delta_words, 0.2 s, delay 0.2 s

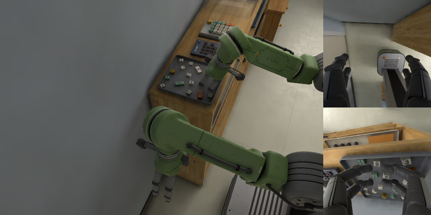R 115 726 616, -19 94 28, -54 14 -83, 16, tips 18 -16 131, 18 16 130, -18 16 131, -18 -16 131. L -32 686 248, 0 100 0, 43 0 90, 126, tips 18 74 147, 18 -74 147, -18 -74 147, -18 74 147. Base. Camera 749, -8 82 56, 100 9 0

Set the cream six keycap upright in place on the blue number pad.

R right 1 down 10 cw 1 close 1t500500500i500500500m500500500r500500500 L right 0 B500500500
